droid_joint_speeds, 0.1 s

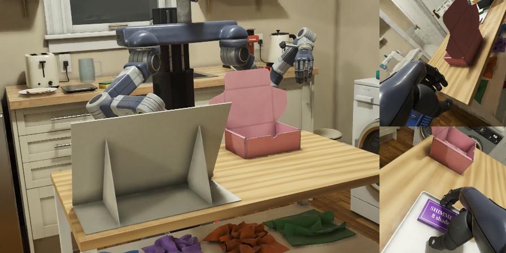R joints 53 65 -72 67 99 -96 -69, 471 -253 31, -21 2 -98, 7 100 0, 70, tips 15 4 124, 24 89 125, 6 90 125, -10 40 66, -21 39 59. L joints 107 55 -38 102 111 -115 -47, 258 419 204, 19 -18 -97, -68 68 -26, 26, tips 15 -27 124, 21 -68 125, 4 -67 125, -12 -67 121, -28 -70 109. Torso joints 483. Base. Camera 1806 -878 494, -87 43 -23, 45 89 -5

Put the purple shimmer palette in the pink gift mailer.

[0.02, -0.04, -0.02, -0.01, -0.03, 0.01, -0.04, 0.27, 0.000, 0.000, 0.000, 0.000, 0.000, 0.000, 0.000, 0.000, 0.000, 0.000, 0.000, 0.000, 0.000, 0.000, 0.000, 0.00, 0.00, 0.00, 0.00, 0.00, 0.00, 0.00, 0.74, 0.000, 0.000, 0.000, 0.000, 0.000, 0.000, 0.000, 0.000, 0.000, 0.000, 0.000, 0.000, 0.000, 0.000, 0.000, 0.000, 0.000, 0.000, 0.00]
